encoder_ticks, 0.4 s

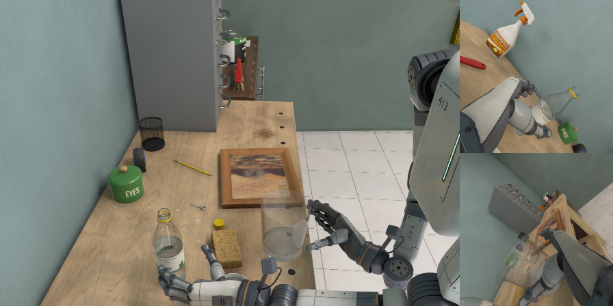R joints -14 2 -58 79 -96 -105 -161, 296 -94 98, 99 -14 0, -14 -99 1, 96, tips 15 -29 113, 21 123 113, 4 123 115, -13 124 110, -29 119 91. L joints 10 2 -14 66 -6 15 100, 571 49 117, 62 -79 0, -79 -62 1, 88, tips 15 5 124, 21 -98 125, 4 -98 125, -12 -99 122, -28 -98 106. Torso joints 730. Camera 442 612 755, 5 -84 -54, -100 -5 -1
1891,2068,1387,2952,952,851,221,96,15,-29,113,21,123,113,4,123,115,-13,124,110,-29,119,91,2165,2070,1888,2794,1985,2216,3188,88,15,5,124,21,-98,125,4,-98,125,-12,-99,122,-28,-98,106,730

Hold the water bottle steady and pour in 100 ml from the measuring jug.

1910,2052,1403,2926,963,854,227,96,15,-30,113,21,123,113,4,123,115,-13,124,110,-29,120,89,2203,2044,1893,2728,1983,2238,3173,88,15,5,124,21,-98,125,4,-98,125,-12,-99,122,-28,-99,106,730
